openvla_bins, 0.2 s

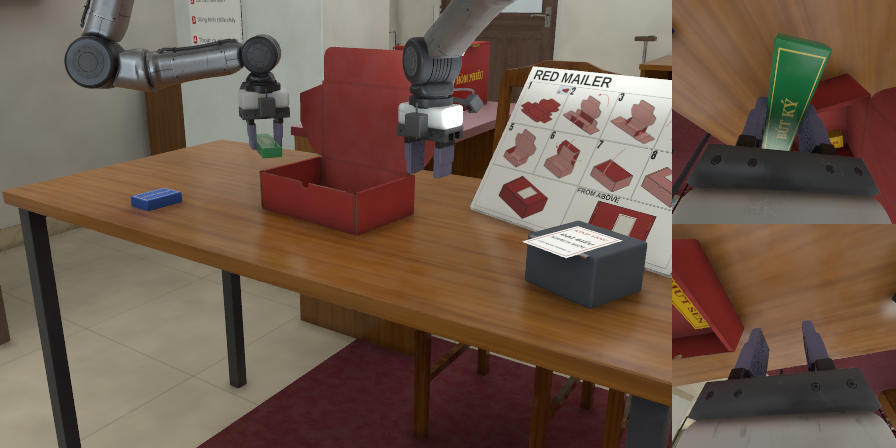R 154 -95 1145, 2 95 32, 73 21 -65, 43. L -143 -168 1405, 1 95 32, 96 -10 25, 39. Base. Camera 1208, -1 -95 -32

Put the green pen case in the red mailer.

128 128 128 128 128 128 118 144 131 118 129 156 137 99 128 128 128
